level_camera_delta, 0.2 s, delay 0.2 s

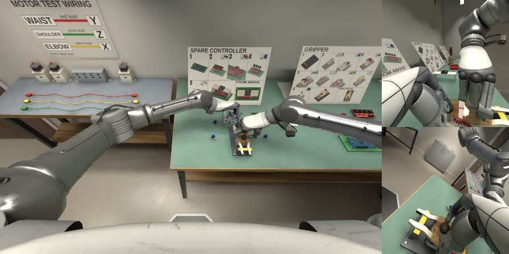R 244 615 372, -3 100 2, -100 -3 9, 15, tips 16 28 122, 18 73 123, 6 47 79, -11 44 70. L 224 599 443, 51 76 -39, -82 31 -48, 0, tips 23 -48 87, 18 -54 135, 7 -47 80, -11 -43 71. Base. Head 0 55. Camera 1530, 0 82 57, 100 0 0

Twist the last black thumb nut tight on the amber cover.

R497498499498402501501t500500500i500499500m500500501r500500501 L501507501500500501500t500501500i497487502m500500500r500500500 B500500500 E501500
